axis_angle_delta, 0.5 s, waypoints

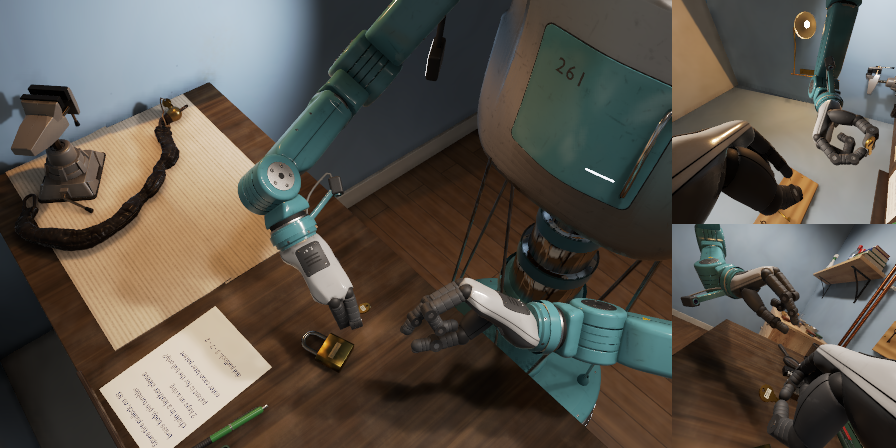R 473 -60 104, -14 37 -92, 32 90 31, 0, tips 18 36 106, 19 53 107, 7 45 63. L 454 39 182, 87 -33 -38, -15 55 -82, 5, tips 15 -32 125, 16 -61 125, 6 -44 74. Camera 743 241 808, -40 -50 -77, -78 63 0

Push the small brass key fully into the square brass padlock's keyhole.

right position: 5.6 -0.2 3.9; rotation: 0.72 0.39 -0.58 14.7; thumb: 0.1 0.6 -0.3; index: 0.1 -0.6 -0.3; middle: 0.0 0.0 0.0
left position: 1.8 -8.4 -0.9; rotation: 0.28 0.68 -0.68 0.2; gripper: 0.5; thumb: 0.1 0.0 0.0; index: -0.1 0.0 0.0; middle: 0.0 0.0 0.0
